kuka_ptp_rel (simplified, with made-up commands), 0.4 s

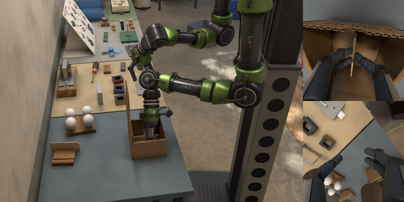R joints -36 -9 116 -36 -86 -120, 409 -66 979, 3 1 -100, -88 48 -2, 48, tips 0 -33 146, 12 32 146, -12 32 146. L joints -19 -14 104 -33 -102 -62, 368 179 871, 11 -8 -99, -19 98 -10, 0, tips 0 8 145, 12 -8 146, -12 -8 146. Torso joints 768. Base. Camera 304 1170 1734, 4 -82 -57, -100 -5 -1

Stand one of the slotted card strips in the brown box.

L: PTP_REL {A1 0.00, A2 -0.03, A3 -0.09, A4 0.01, A5 0.10, A6 0.06}
L: GRIP(3.4)
L: SET_thumb({thumb_x 0.0, thumb_y 12.0, thumb_z 3.4})
L: SET_index({index_x 0.0, index_y -9.6, index_z 2.2})
L: SET_middle({middle_x 0.0, middle_y -9.8, middle_z 2.6})
